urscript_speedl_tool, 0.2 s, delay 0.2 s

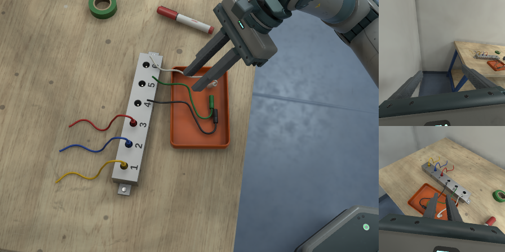R 36 853 453, -60 74 -30, -44 0 90, 26. L 211 714 -233, -82 50 28, 16 -27 95, 128. Camera 947, 3 92 38, 100 -3 0

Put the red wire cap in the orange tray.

speedl(in_tool([0.086, -0.010, 0.202, 0.00, 0.05, -0.01]), a=5) # right
rq_move(204) # right
speedl(in_tool([-0.001, -0.001, -0.002, 0.00, 0.00, 0.00]), a=5) # left
rq_move(0) # left
